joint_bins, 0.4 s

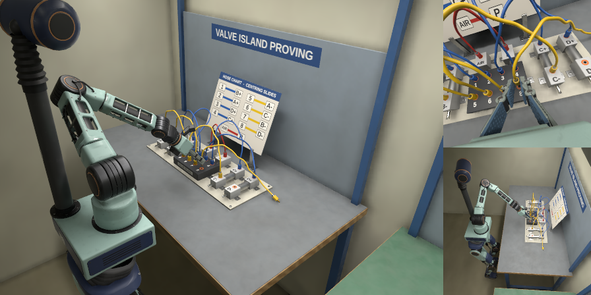R joints -92 62 -67 123 -67 -23 129, 526 246 100, 65 0 -76, 0 -100 0, 16. Torso joints 421. Base. Camera -270 -838 899, 57 67 -48, 77 -64 2

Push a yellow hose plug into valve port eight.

126 137 129 130 144 124 121 0 128 128 128 128
